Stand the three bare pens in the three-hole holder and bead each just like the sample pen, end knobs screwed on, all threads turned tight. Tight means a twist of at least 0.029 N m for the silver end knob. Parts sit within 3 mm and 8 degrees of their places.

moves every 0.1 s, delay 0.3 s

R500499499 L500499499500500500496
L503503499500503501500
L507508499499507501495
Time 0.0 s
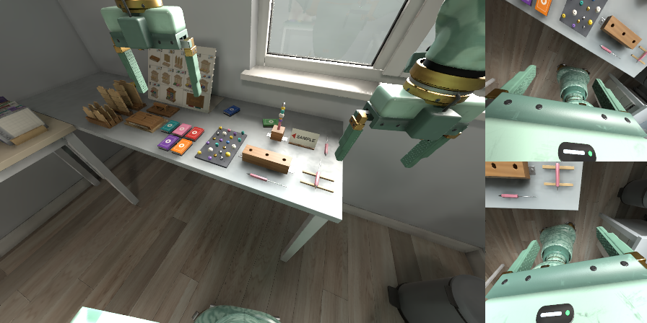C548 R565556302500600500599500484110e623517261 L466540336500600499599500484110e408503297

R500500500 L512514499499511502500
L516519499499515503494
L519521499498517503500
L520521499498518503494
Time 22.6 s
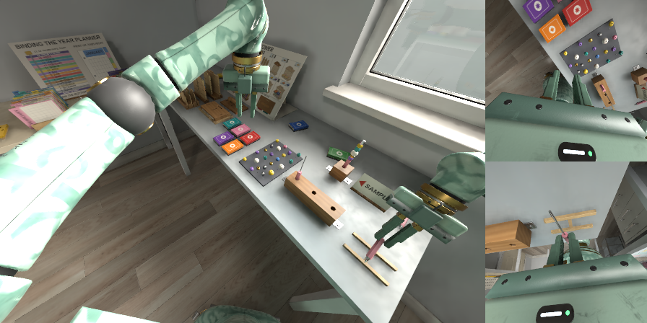C548 R587604280455584470562505422012e639544230 L507568358500600500599500484027e454535314

R485489516514495490500e496493516
R485490516514496490500
R485490517514496489500
R485490517514495489500
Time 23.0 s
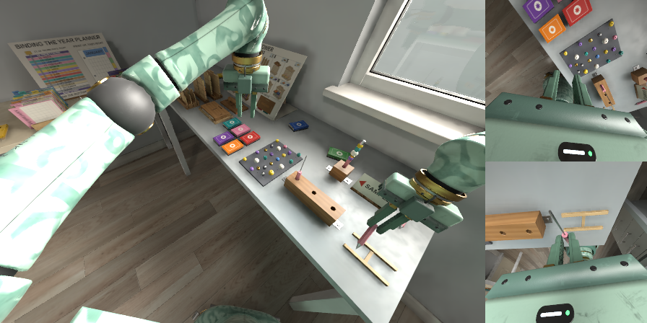C548 R582598286472595486569510428012e638542233 L507568358500600500599500484027e454535314

R485489517514495489500
R485489517514495489500
R485489517514495489500
R485488516514495489500
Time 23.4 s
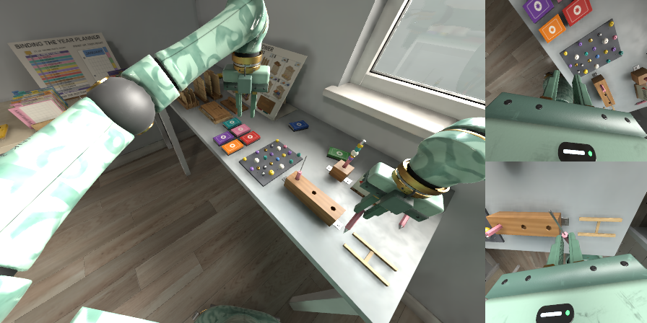C548 R575594294489599505576511436012e636539242 L507568358500600500599500484027e454535314

R484488516514495489500
R484488517514495489500
R485488517514495489500
R485487516514495489500
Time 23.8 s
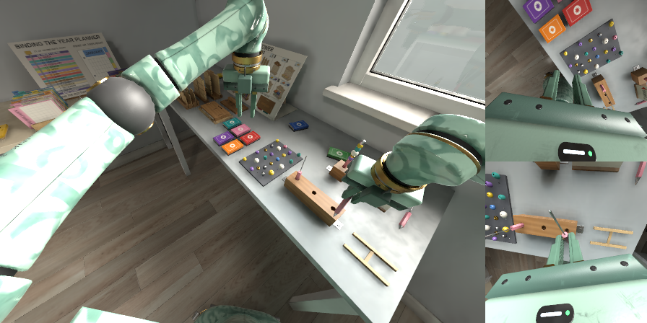C548 R568588303507596528583510445012e630535256 L507568358500600500599500484027e454535314

R484488516514495489500
R485490515514496489500e475479525
R488497512513496490500e475477521
R492503509511496491500e474475517
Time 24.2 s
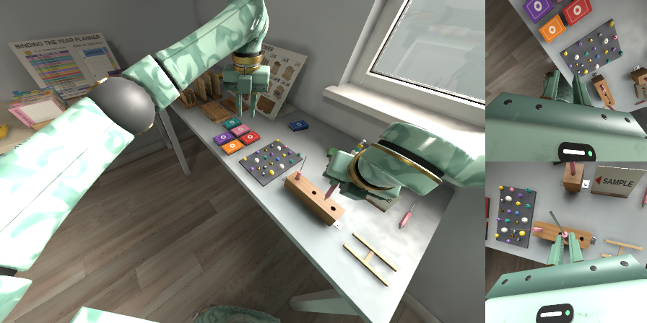C548 R562584309518587545587507452012e624531264 L507568358500600500599500484027e454535314

R496506505509496493500e476473512
R499506501506497495500e480475507
Re488484503
R500500499
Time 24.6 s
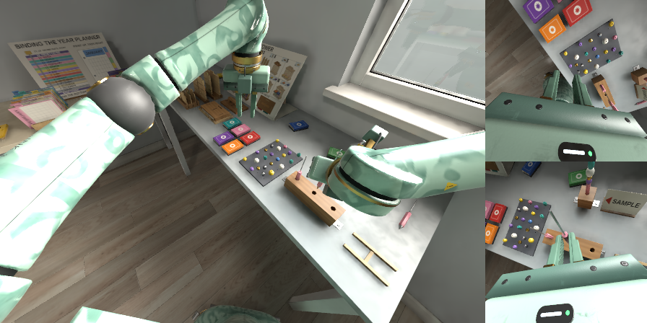C548 R558584315527574561591502458012e613521274 L507568358500600500599500484027e454535314

hold
hold
R500500499
R500502499
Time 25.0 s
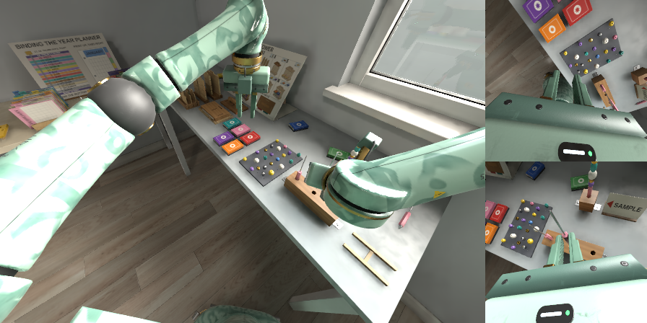C548 R558585315528571565592500460012e608514276 L507568358500600500599500484027e454535314

R500504499e495498502
R500505499e494494502
R499505499e493497503
R499505499e495497502
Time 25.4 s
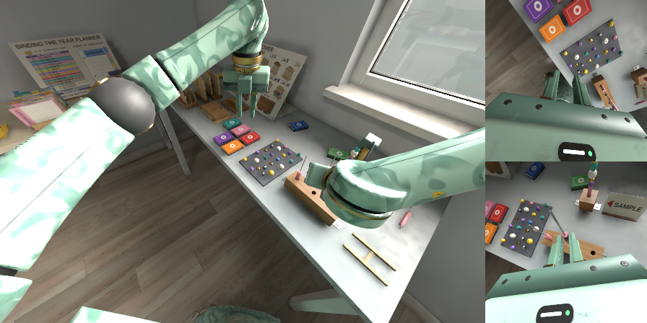C548 R558586315528571564591500460012e608514276 L507568358500600500599500484027e454535314

R500505499e496497502
R500504499e494497502
R500506499e494497503
R500505500e494497502
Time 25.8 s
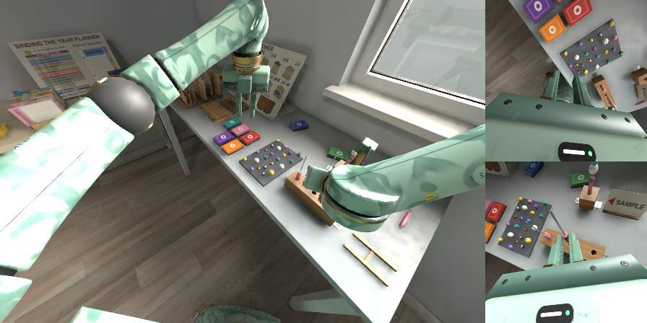C548 R558589315528571565592500460012e605512278 L507568358500600500599500484027e454535314

R500505499e495498503
R500505499e495498503
R500505499e494498503
R500505499e495497502
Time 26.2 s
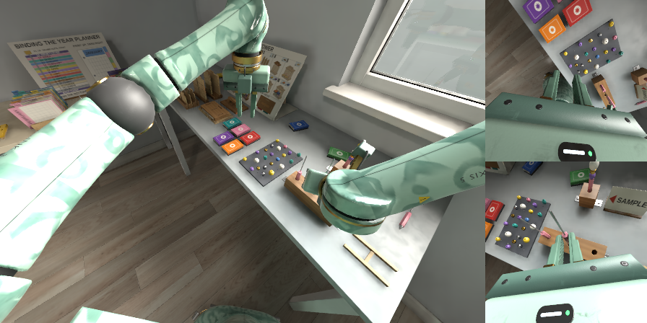C548 R558591314528571565591500460012e603511278 L507568358500600500599500484027e454535314

R499505499e493497503
R500505499e493498503
R500505500e494497502
R500506500e494497503
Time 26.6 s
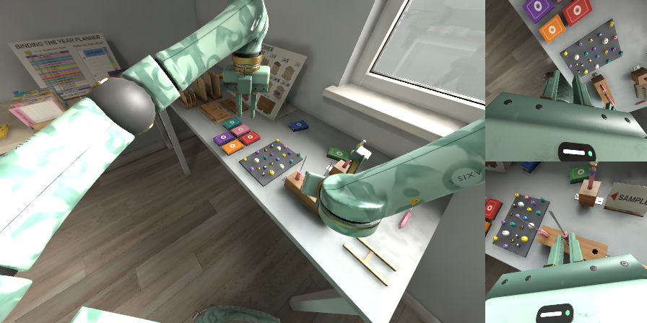C548 R558594315528571565592500460012e600510280 L507568358500600500599500484027e454535314

R500506500500501500500e492498504
R500504499e491497503
R500505498e492498503
R500505499e492499503
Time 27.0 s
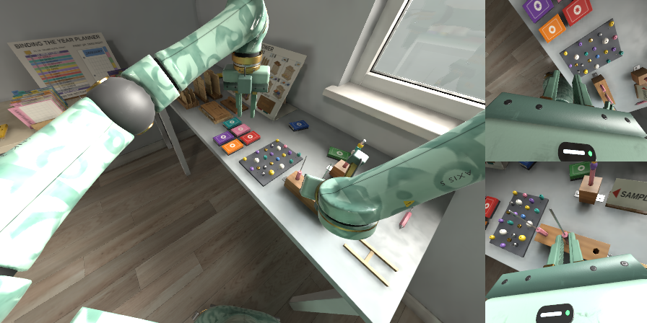C548 R558596314528571565592500460012e597509281 L507568358500600500599500484027e454535313

R500505500e493497502
R500505499e490498503
R500506499e493497503
R500504500e492497502
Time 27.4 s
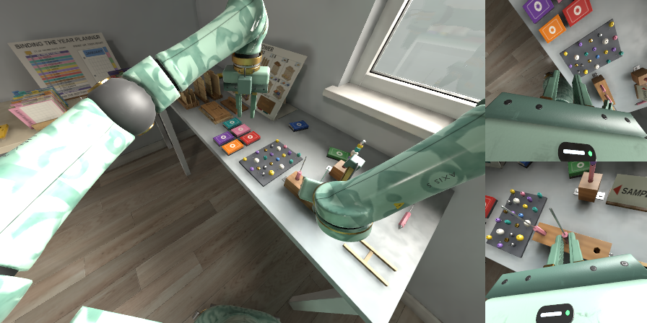C548 R558599315529571565591501459012e594509282 L507569358500600500599500484027e454536313

R500503499e494499502
hold
R500500500
hold
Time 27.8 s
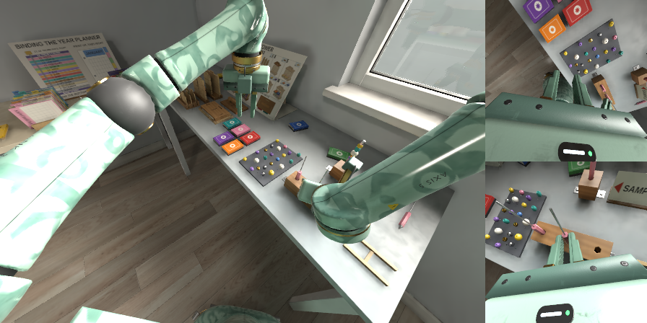C548 R558600315529570565591501459012e590507284 L507568358500600500599500484027e454535314

hold
hold
hold
hold
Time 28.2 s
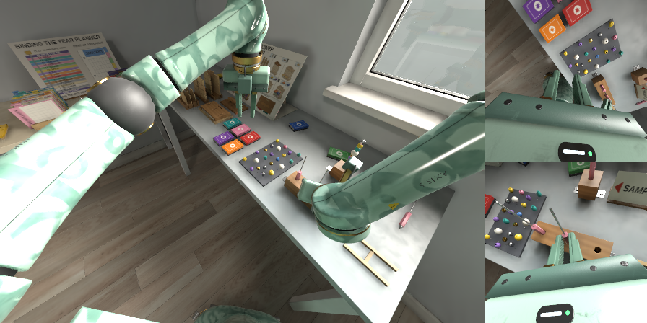C548 R558600315529571565591501459012e590506283 L507568358500600500599500484027e454535314

R500500499500500500512
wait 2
R500499500
R498496493500500500504
R494492481
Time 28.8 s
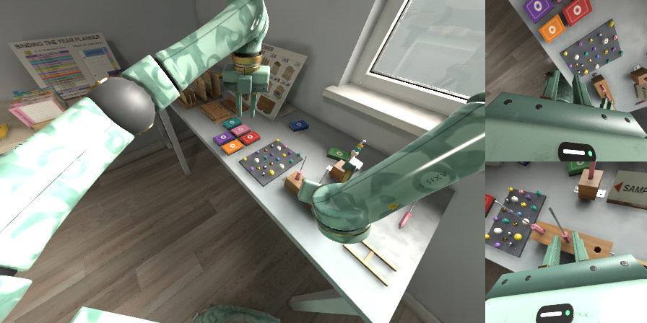C548 R558600314529571565591501459024e590506283 L507568358500600500599500484027e454535314

R502487477497503502500
R520483482492507506500
R536482489489510509500
R542482494488512509500e569500448
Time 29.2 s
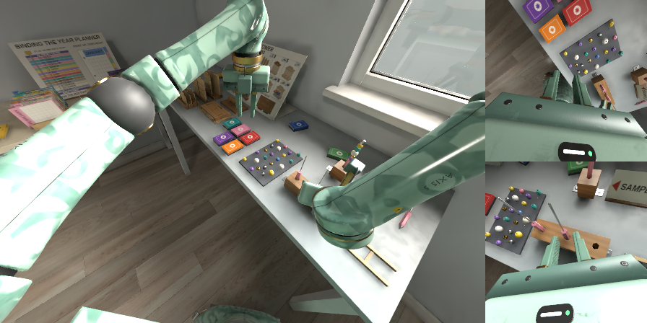C548 R557599311528571565591501459028e588505283 L507568358500600500599500484027e454535314

R542482497488512509500e567516445
R542483498488512509500e559528446
R543483497488511510500e547533448
R545482497487509510500e536531451
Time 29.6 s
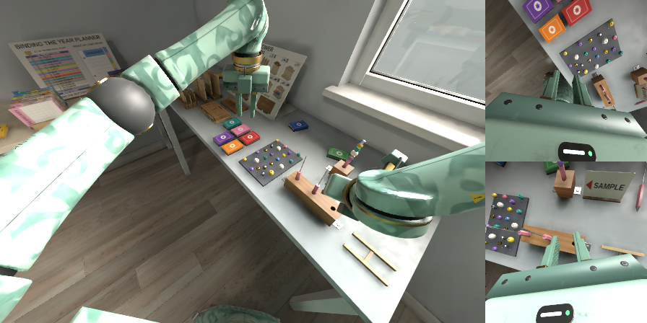C548 R569591305528582550585504447028e610501267 L507568358500600500599500484027e454535314

R546484498487507510500e526531459
R546488497487506511500e518528467
R545494497486505512503
R543501497486504512500
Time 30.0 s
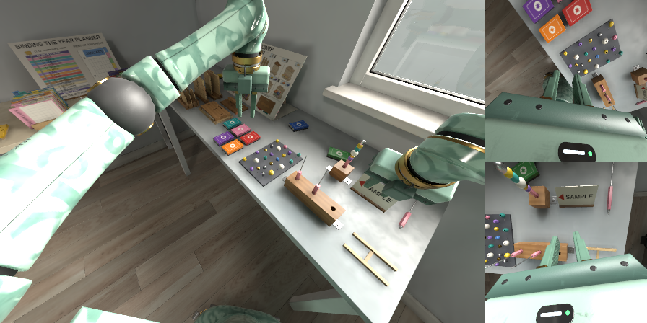C548 R588583304520593530575505434028e632514243 L507568358500600500599500484027e454535314

R540509498486504512500
R536518497486505511500
R533525497486505511500
R530533497486504512500
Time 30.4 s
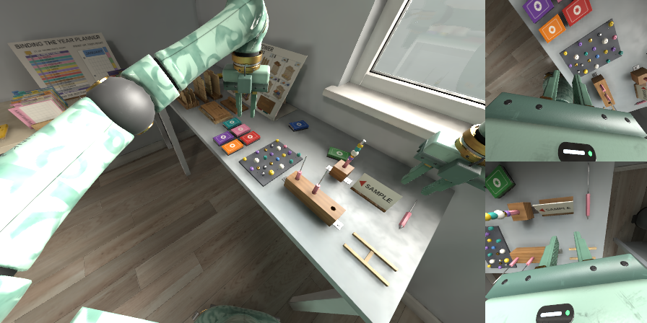C548 R610581302500600507568505427031e638524231 L507568358500600500599500484027e454535314

R525539496488504511500
R519542497490504509500
R513537498493502506500
R506528499497501502500
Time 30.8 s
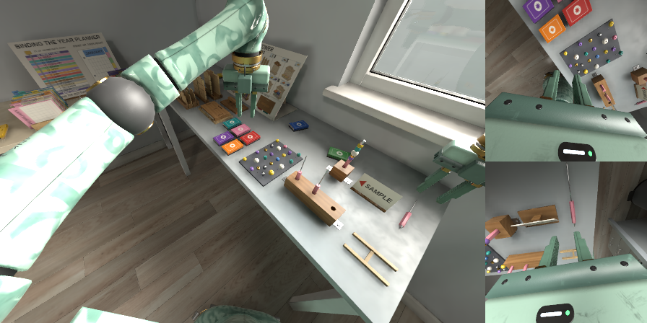C548 R622591301483598489563502423031e637526236 L507568358500600500599500484027e454535314

R502516499
R500506499
hold
R500499500500500500500
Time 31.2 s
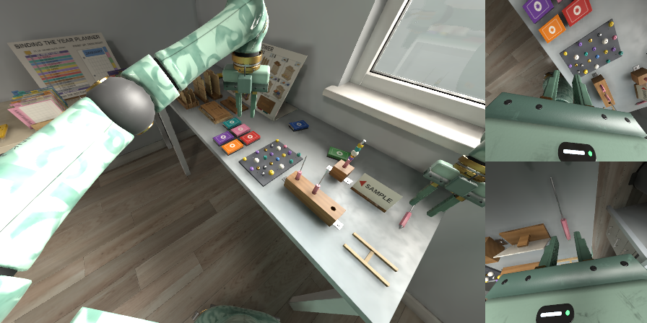C548 R628607300472594479560500420031e635532243 L507568358500600500599500484027e454535313

hold
hold
R499509499500500500494
R498518499500500500490
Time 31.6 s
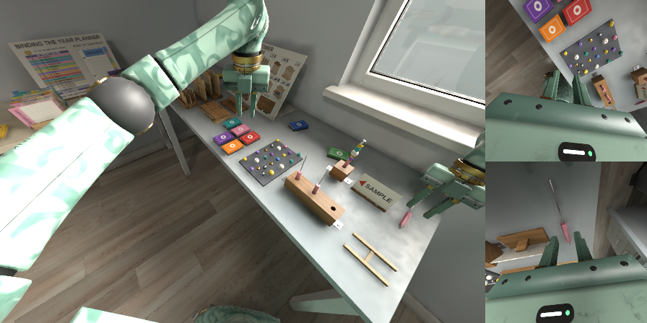C548 R628609300473594479560500420031e635532243 L507568358500600500599500484027e454535314

R498519499
R499515500
R500508499
R500502499
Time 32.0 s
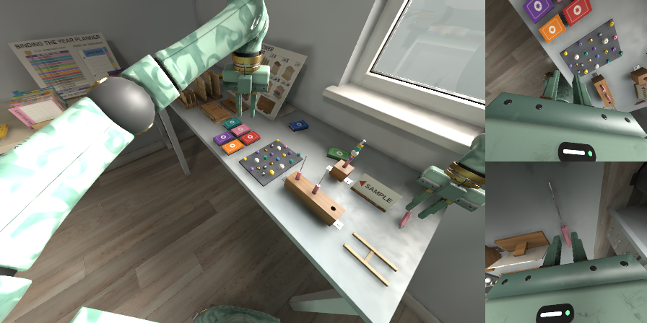C548 R628613300472594479560500420021e635534245 L507568358500600500599500484027e454535314

hold
R499499500500499500487
hold
hold
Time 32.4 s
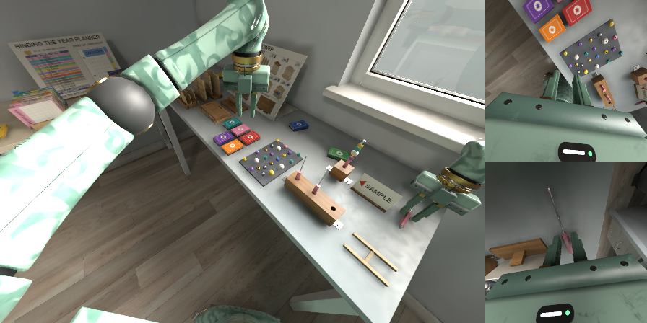C548 R627617300472594479560500420021e635536246 L507568358500600500599500484027e454535314

hold
R500497499501501499500
R501486500502501497496
R500473500503502493500
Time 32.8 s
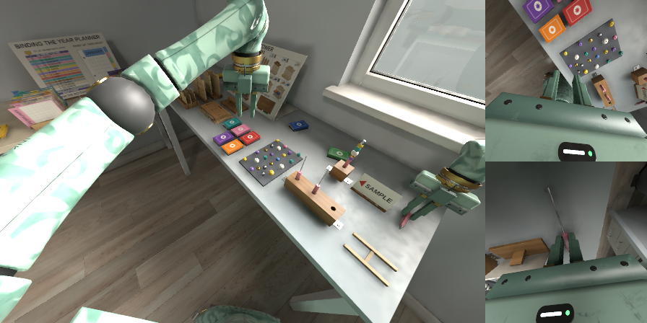C548 R627617300473594479561500421012e635536246 L507568358500600500599500484027e454535314

R496464500504503489500
R491460501506504486500
R486465502506505484500
R481473501506505484500e501495492
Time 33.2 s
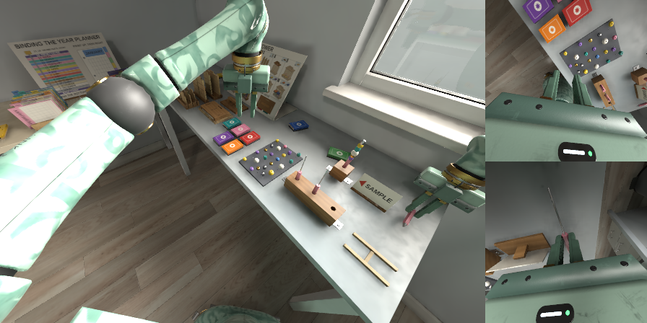C548 R627611300477596482559499420012e636533242 L507568358500600500599500484027e454535314

R478481501506504484500
R475485501507505484500
R472489501507505484500
R471492501507504484500
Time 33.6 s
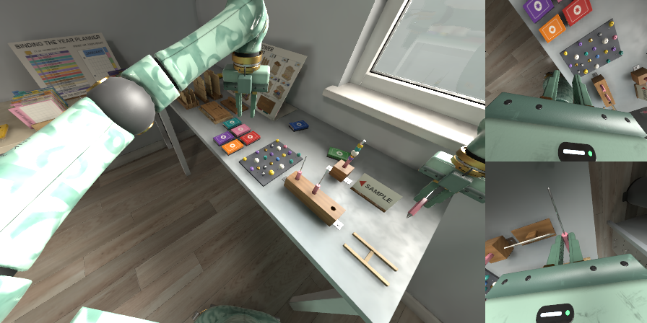C548 R622597301499600491553493415012e637529236 L507568358500600500599500484027e454535314

R471494500507504483500
R471493500507505484500
R471493500506505484500
R471493500506505484500
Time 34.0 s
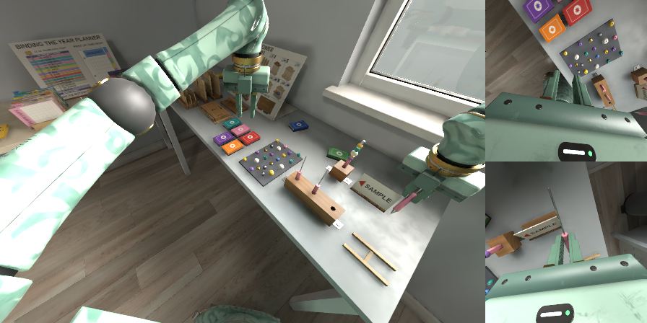C548 R609592302527596502543489411012e634524244 L507568358500600500599500484027e454535314

R470493499507505484500e467481543
R471492499507505484500e459481543
R471492500506505484500
R470492500506505484500
